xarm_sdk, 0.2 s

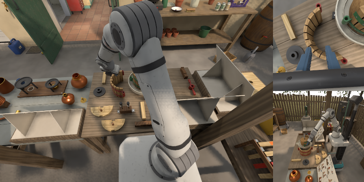R 593 256 238, 43 -6 -90, -32 -94 -9, 29. Base. Head -5 53. Camera -3 144 819, 60 -5 -80, -8 -100 0
arm.set_servo_cartesian([593.0, 255.7, 238.1, -174.1, -24.8, -21.2])
arm.set_gripper_position(225)
base.move(0.0, 0.0, 0.0)
head.move(-4.7, 53.2)

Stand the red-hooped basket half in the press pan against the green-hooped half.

arm.set_servo_cartesian([596.1, 288.0, 220.0, -178.9, -26.2, -3.5])
base.move(0.2, 0.0, 0.0)
head.move(-4.8, 53.2)
